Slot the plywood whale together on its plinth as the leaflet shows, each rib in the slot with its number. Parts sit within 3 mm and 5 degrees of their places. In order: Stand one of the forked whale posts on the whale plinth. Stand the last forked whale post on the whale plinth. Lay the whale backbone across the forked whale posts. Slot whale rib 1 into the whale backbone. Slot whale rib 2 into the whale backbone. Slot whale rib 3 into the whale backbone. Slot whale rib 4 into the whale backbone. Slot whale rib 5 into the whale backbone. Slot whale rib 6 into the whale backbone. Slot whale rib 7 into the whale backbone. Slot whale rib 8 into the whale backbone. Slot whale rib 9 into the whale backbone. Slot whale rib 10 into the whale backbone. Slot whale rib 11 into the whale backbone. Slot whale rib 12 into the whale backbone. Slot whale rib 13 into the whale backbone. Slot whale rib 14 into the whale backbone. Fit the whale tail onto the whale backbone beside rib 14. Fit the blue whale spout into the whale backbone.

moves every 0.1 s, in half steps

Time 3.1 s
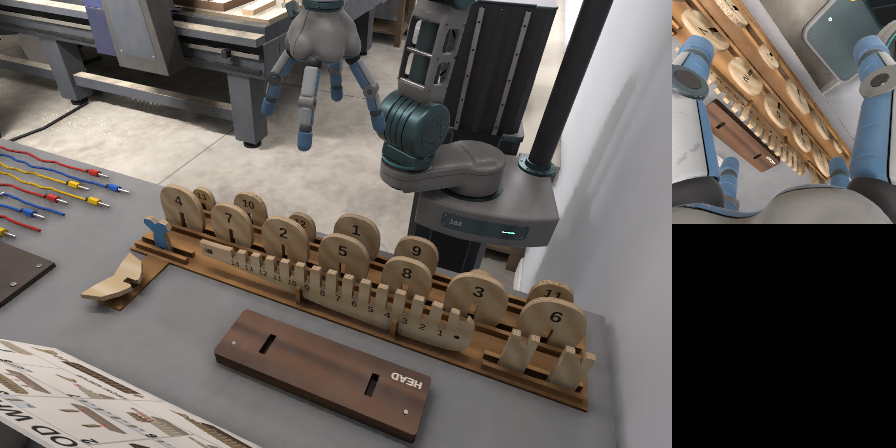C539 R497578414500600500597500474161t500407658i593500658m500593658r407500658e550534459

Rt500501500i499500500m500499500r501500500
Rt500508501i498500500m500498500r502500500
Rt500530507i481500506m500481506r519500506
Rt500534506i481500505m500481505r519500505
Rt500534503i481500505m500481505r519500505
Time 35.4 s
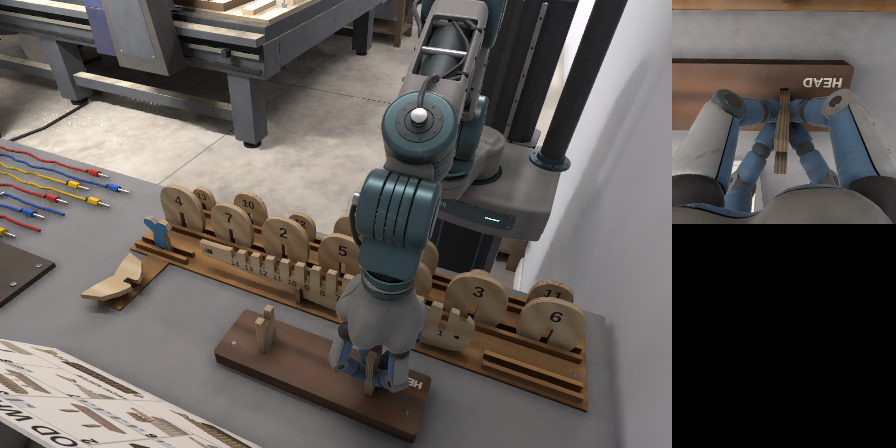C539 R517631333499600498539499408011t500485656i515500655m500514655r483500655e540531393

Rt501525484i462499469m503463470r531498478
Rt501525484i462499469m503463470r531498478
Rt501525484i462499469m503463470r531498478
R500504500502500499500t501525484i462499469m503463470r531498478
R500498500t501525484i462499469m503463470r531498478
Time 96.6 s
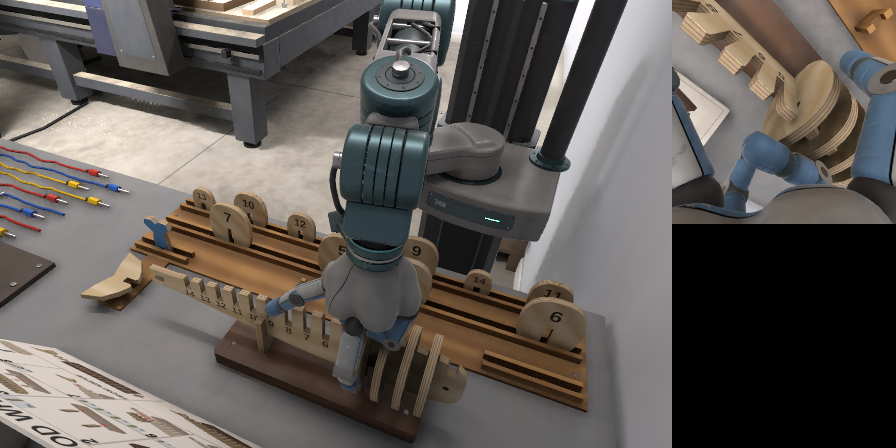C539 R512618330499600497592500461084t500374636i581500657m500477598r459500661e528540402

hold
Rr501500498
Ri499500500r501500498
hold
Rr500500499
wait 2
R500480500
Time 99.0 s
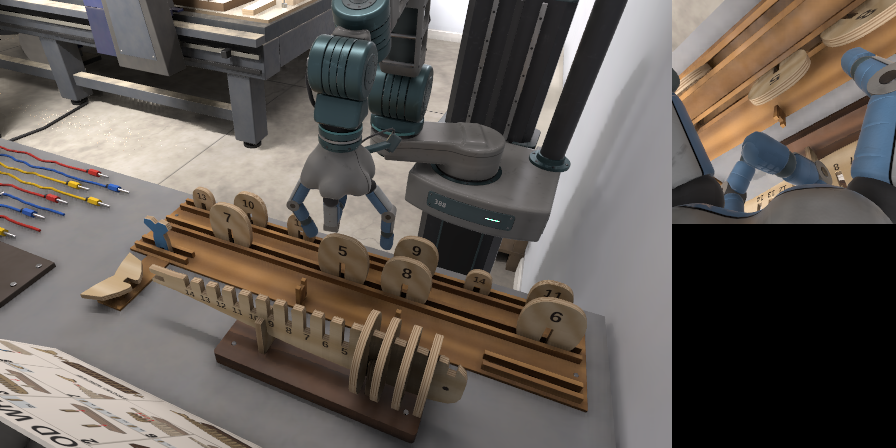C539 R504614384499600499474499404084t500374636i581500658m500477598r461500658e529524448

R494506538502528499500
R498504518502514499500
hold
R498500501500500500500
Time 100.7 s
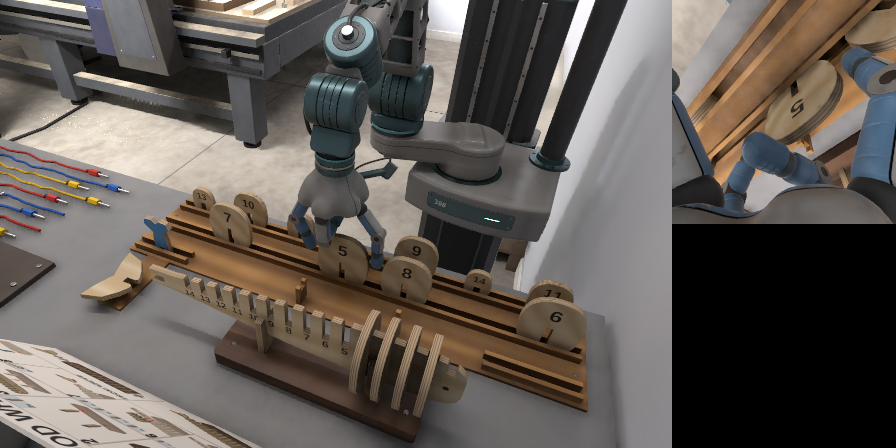C539 R503628390500600500461500408084t500374636i581500658m500477598r461500658e527525446

hold
Ri492500500r510500500
Ri494500500r511500499
Ri493500500r512500498
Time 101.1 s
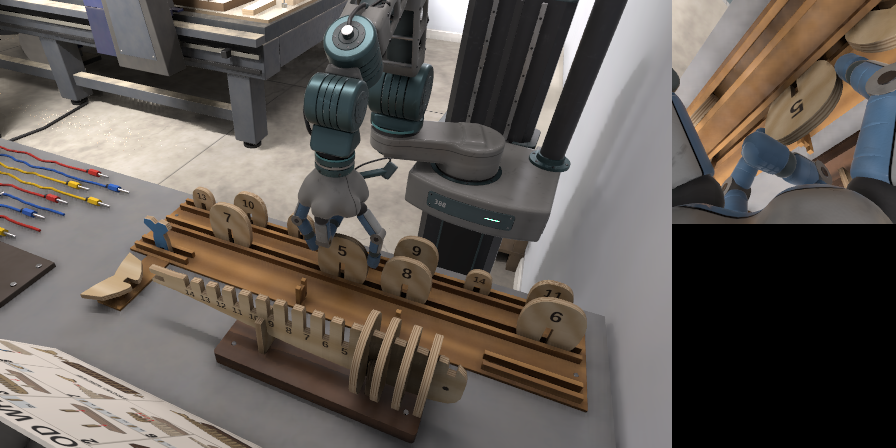C539 R503628390500600500461500408084t500374636i575500658m500477598r468500659e527525446

Ri491500500r512500497
Ri489500500
Ri486500501
Ri482500502
hold
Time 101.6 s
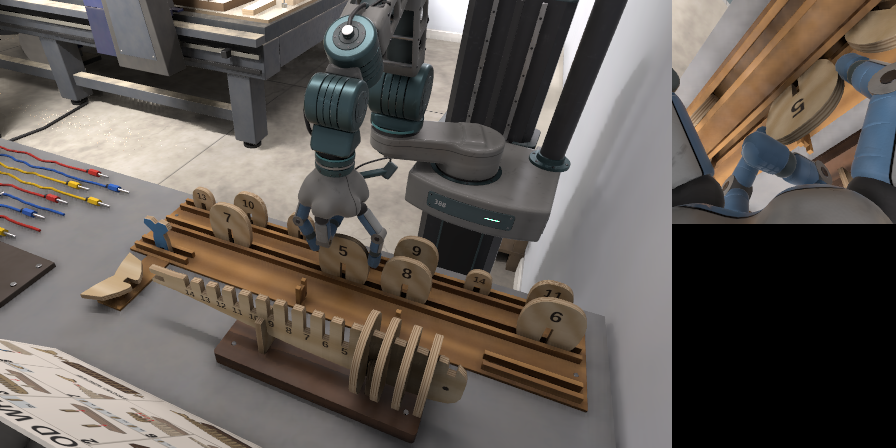C539 R503628390500600500461500408084t500374636i575500657m500477598r470500660e527525446

hold
R500478500
R499450498
R501422487500490500500
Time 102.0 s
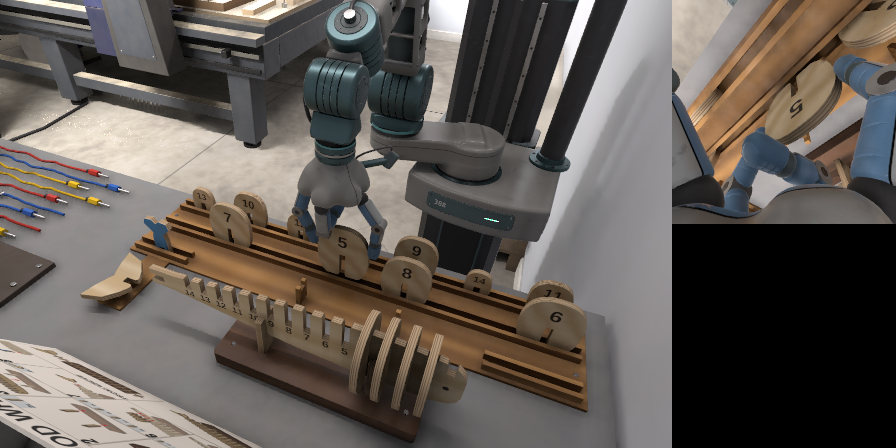C539 R503621389500600500462500408084t500374636i573500658m500477598r469500660e528524448

R502408470500476500500
R503420443500456500500
R505440423502442499500
R507452412503434501500
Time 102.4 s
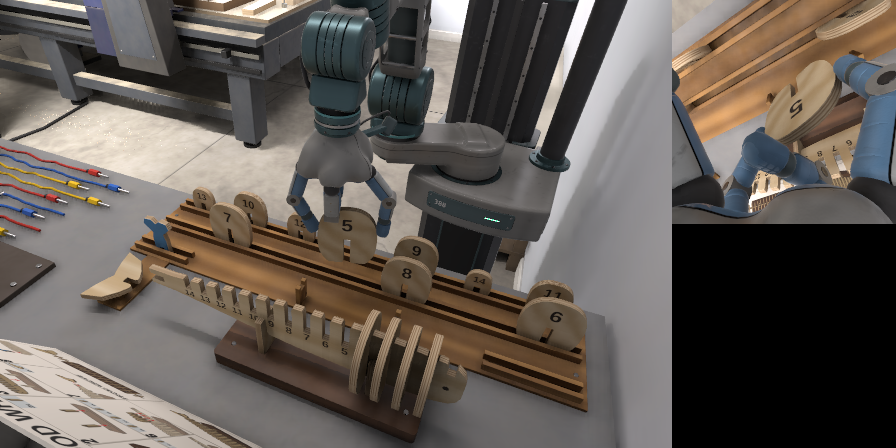C539 R503605377500600500494500400084t500374636i573500658m500477598r469500660e529524444

R507456412501430502500
R507458412500430500500
R507458412500432500500
R506460410498432501500e492528422
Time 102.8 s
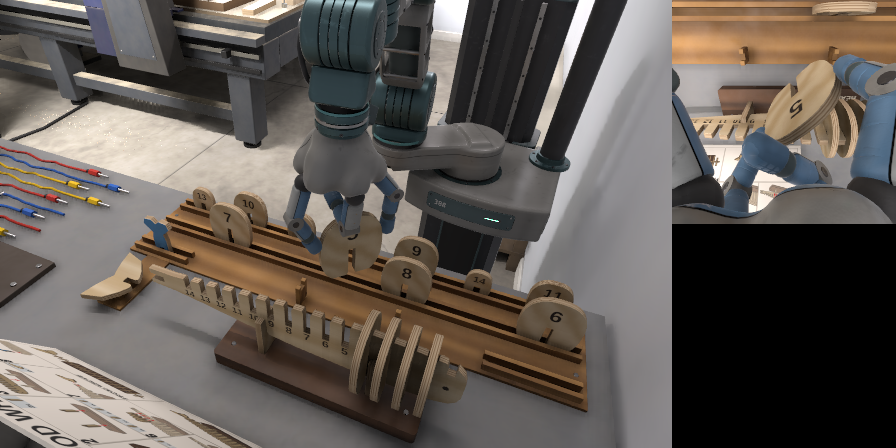C539 R504596359500600501543500410084t500374636i573500658m500477598r469500660e527527429

R507458412498432501500
R505458413498432501500
R507460412500434500500
R507466416500436500500
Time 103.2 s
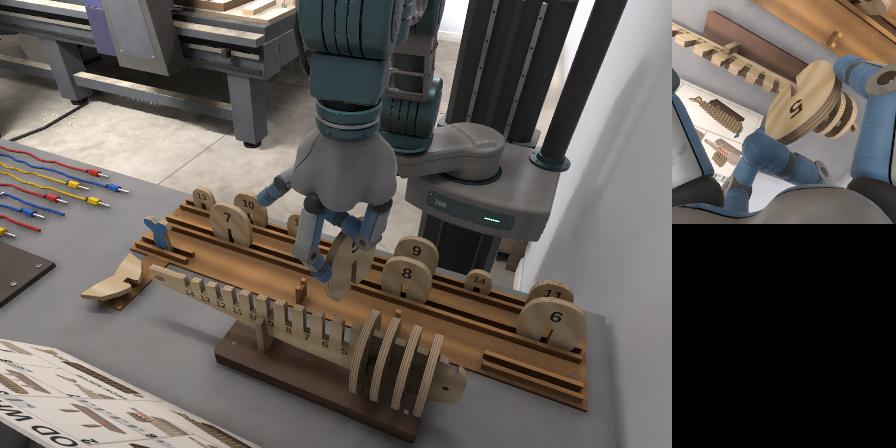C539 R505587341500600501581500441084t500374636i573500658m500477598r468500660e526533411

R505474427498444501500
R502500451498462501500
R499526477500482500500
R500526493500494500500
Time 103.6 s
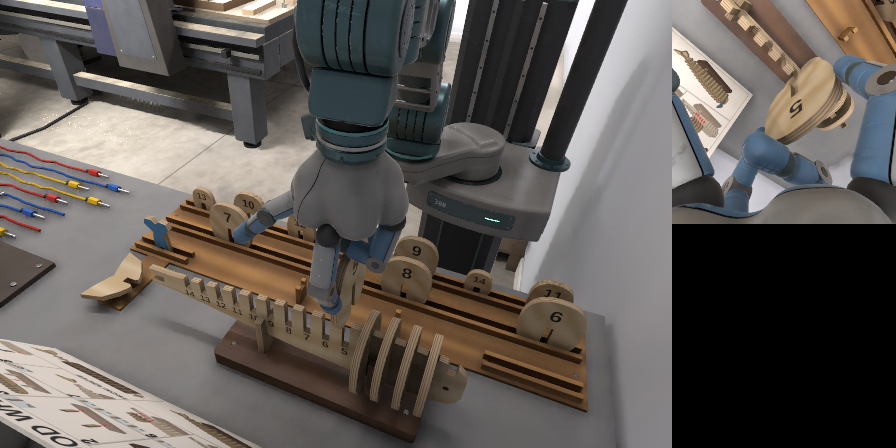C539 R505587332500600501592500461084t500374636i573500658m500477598r468500660e527539399

hold
hold
hold
hold
R501518502496500501500
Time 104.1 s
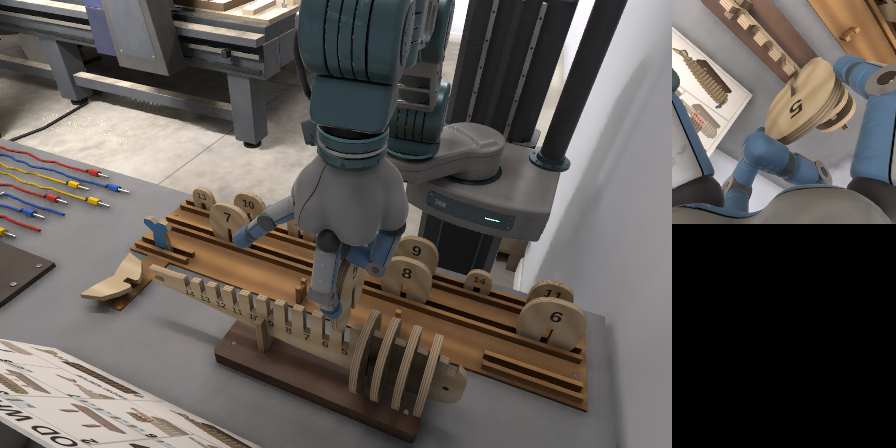C539 R505589332500600500592500462084t500374636i573500658m500477598r468500660e527539399

R502538506494500502500
R500552507
R499554503
R501554497
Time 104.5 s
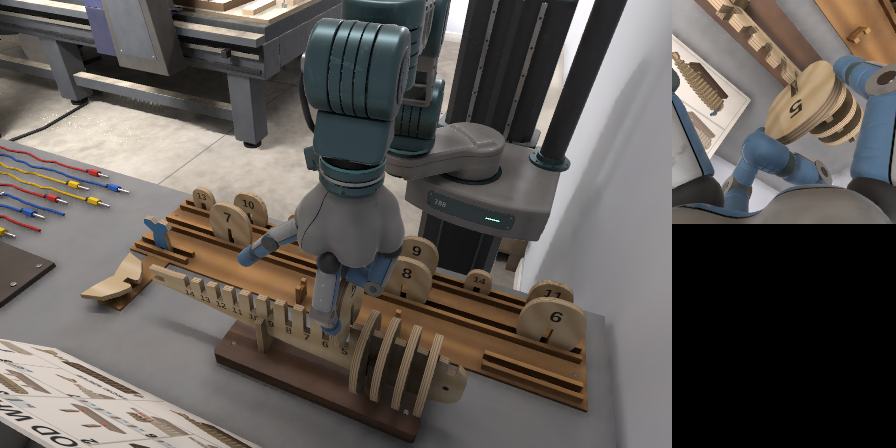C539 R505599333499600498592500462084t500374636i573500658m500477598r468500660e526538403

R500548500
R498540501
R500534500
R500538500
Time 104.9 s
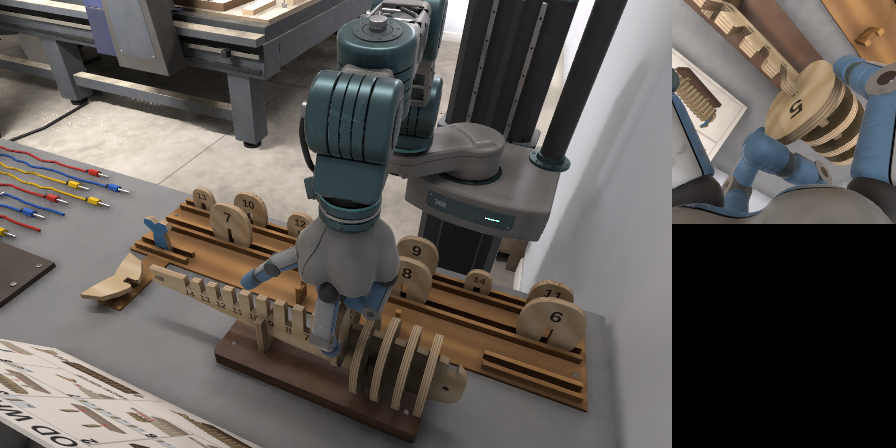C539 R505608332499600498592500462084t500374636i573500658m500477598r468500660e526539403

R501544502
R500544500
R500540500
R500524500
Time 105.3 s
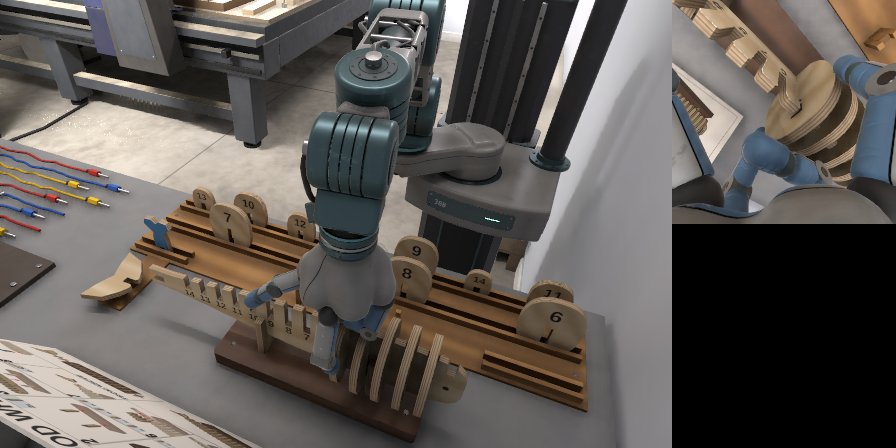C539 R506617332499600498592500462084t500374636i573500658m500477598r468500660e525541403

hold
hold
hold
Ri504500500r493500500
Ri506500500r489500500
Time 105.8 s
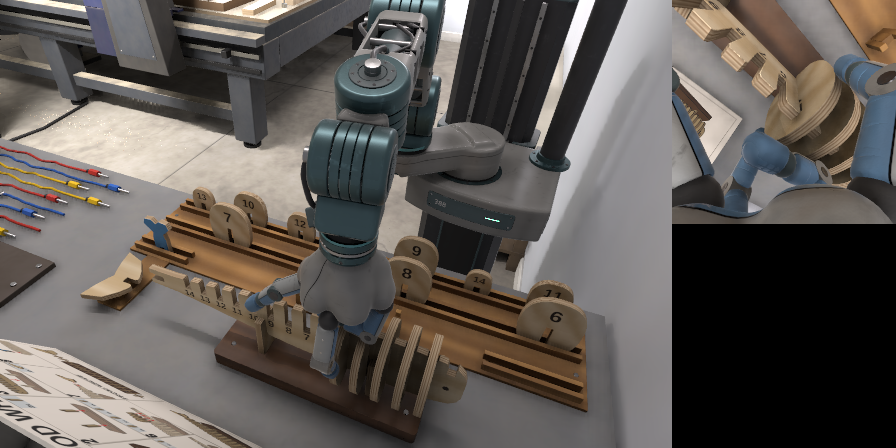C539 R506618333499600498592500462084t500374636i575500658m500477598r466500660e525541403

Ri507500500r489500500
Ri503500500r495500500
Ri499500500r501500499
Rr503500498
Rr503500498
hold
Rr500500499
hold
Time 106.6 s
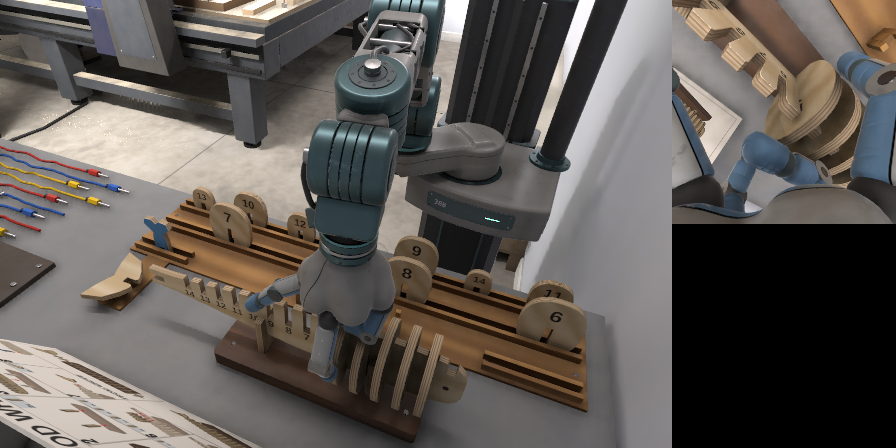C539 R506618333499600498592500462084t500374636i577500658m500477598r461500658e525541403

hold
R500478500
R501452502500502500500
R511422502500508500500
